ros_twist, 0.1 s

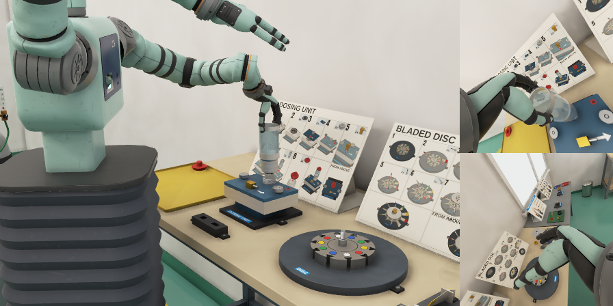R 405 -145 546, 61 66 -43, 57 -75 -33, 81, tips 13 -10 103, 18 89 104, 3 90 105. L 443 289 259, -1 0 -100, -63 -78 0, 51, tips 13 -7 105, 20 -71 105, 5 -71 105. Base. Camera 325 -1212 610, 0 96 -27, 100 -1 -2

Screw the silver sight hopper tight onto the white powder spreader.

right_twist: {linear: {x: 0.003, y: -0.003, z: -0.001}, angular: {x: 0.00, y: 0.00, z: 0.00}}
right_gripper: {position: 0.081}
right_thumb: {thumb_x: 0.000, thumb_y: 0.000, thumb_z: 0.000}
right_index: {index_x: 0.000, index_y: 0.000, index_z: 0.000}
right_middle: {middle_x: 0.000, middle_y: 0.000, middle_z: 0.000}
left_twist: {linear: {x: 0.005, y: -0.003, z: -0.014}, angular: {x: 0.04, y: 0.08, z: -0.35}}
left_gripper: {position: 0.036}
left_thumb: {thumb_x: 0.000, thumb_y: 0.000, thumb_z: 0.000}
left_index: {index_x: 0.000, index_y: 0.000, index_z: 0.000}
left_middle: {middle_x: 0.000, middle_y: 0.000, middle_z: 0.000}
cmd_vel: {linear: {x: 0.000, y: 0.000}, angular: {z: 0.00}}
